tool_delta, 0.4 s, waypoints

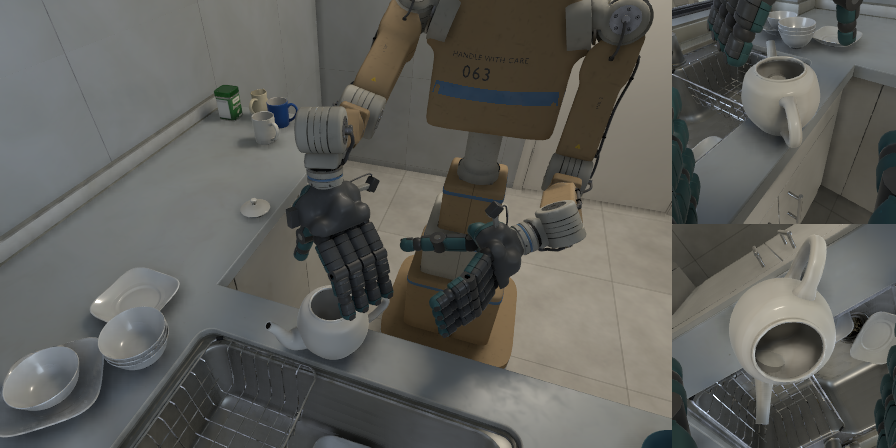R -29 563 545, 1 98 -20, 62 -17 -76, 156, tips 0 -102 178, 43 99 180, 14 99 180, -14 99 180, -43 99 180. L 155 601 565, -93 30 -19, -20 -1 98, 156, tips 0 97 180, 43 -93 183, 14 -93 183, -14 -93 183, -43 -93 183. Camera 738, -2 63 77, 100 4 0

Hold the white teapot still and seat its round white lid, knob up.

R509459498499502496489t500517503i500487503m500487503r500487503l500487503 L499500508500500500500
